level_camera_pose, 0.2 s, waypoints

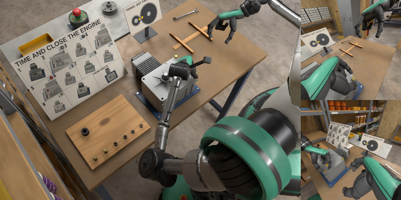R 296 819 782, -25 82 -52, -90 1 44, 57, tips 15 11 124, 24 82 125, 6 83 126, -10 40 66, -22 39 59. L 195 897 657, 47 88 7, 15 0 -99, 13, tips 15 -27 124, 15 -67 126, 6 -43 72, -10 -41 64, -22 -40 58. Base. Camera 1926, 0 87 50, 100 0 0
R574705445475582448410501544057t500500500i500500500m500500500r500500500l500500500 L549724414547588507515500401013t500500500i500500500m500500500r500500500l500500500 B500500500

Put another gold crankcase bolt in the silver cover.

R574705445476582448410501543057t500501500r500500499l501500499 L549720414547588508516501401013t500501500i500499499m500500502r500501501l501501501
